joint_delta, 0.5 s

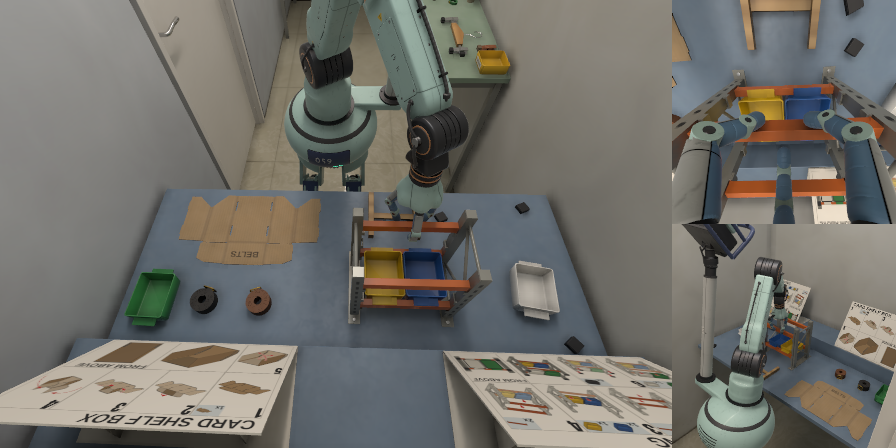R joints -28 16 105 -9 47 -24, 422 213 222, 10 0 -100, 53 85 5, 50, tips 0 -33 146, 29 17 146, -28 16 147. Torso joints 249. Base. Camera 801 68 842, -52 -4 -86, -4 100 -2

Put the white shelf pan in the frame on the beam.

R438488396500635639479t500507499i493496499m508495498 B500500500
